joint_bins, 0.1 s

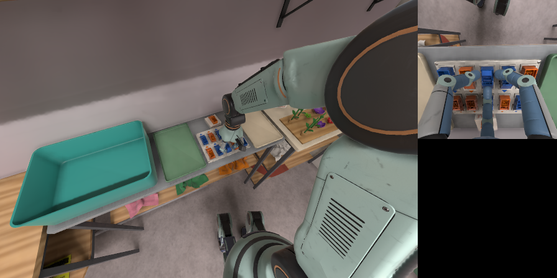R joints -14 12 117 -5 42 -61, 379 97 44, -1 -1 -100, 20 98 -1, 32, tips 0 -24 146, 21 12 146, -20 12 146. Torso joints 174. Camera 50 206 592, 56 -3 -83, -6 -100 0

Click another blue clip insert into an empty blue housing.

128 128 127 127 130 134 56 128 128 128 128 128 128 128 128 128 128
